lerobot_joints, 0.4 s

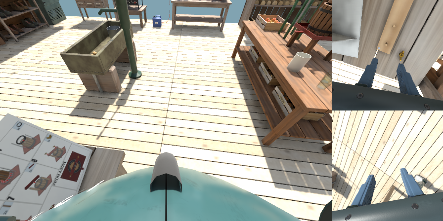R joints 142 104 -111 121 -91 102 74, 337 -460 343, 35 0 -94, -77 -57 -28, 52. L joints 86 102 -93 87 91 -84 -14, 284 633 189, -1 0 -100, -2 100 0, 40. Torso joints 415. Base. Head 0 49. Camera 108 0 580, 66 0 -75, 0 -100 0
{"right_j1.pos": 142.2, "right_j2.pos": 104.2, "right_j3.pos": -111.1, "right_j4.pos": 121.4, "right_j5.pos": -91.2, "right_j6.pos": 102.4, "right_j7.pos": 73.7, "right_grip.pos": 47, "left_j1.pos": 86.0, "left_j2.pos": 102.4, "left_j3.pos": -92.9, "left_j4.pos": 87.2, "left_j5.pos": 91.3, "left_j6.pos": -83.7, "left_j7.pos": -13.9, "left_grip.pos": 36, "t1.pos": 414.6, "forward.pos": 0.0, "left.pos": 0.0, "turn_left.pos": 0.0, "pan.pos": 0.0, "tilt.pos": 48.6}

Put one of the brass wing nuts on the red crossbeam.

{"right_j1.pos": 142.2, "right_j2.pos": 104.2, "right_j3.pos": -111.1, "right_j4.pos": 121.4, "right_j5.pos": -91.3, "right_j6.pos": 102.4, "right_j7.pos": 73.7, "right_grip.pos": 47, "left_j1.pos": 78.8, "left_j2.pos": 89.8, "left_j3.pos": -102.6, "left_j4.pos": 64.0, "left_j5.pos": 100.7, "left_j6.pos": -68.8, "left_j7.pos": -26.4, "left_grip.pos": 36, "t1.pos": 414.6, "forward.pos": -0.2, "left.pos": -0.1, "turn_left.pos": 0.0, "pan.pos": 0.0, "tilt.pos": 48.5}
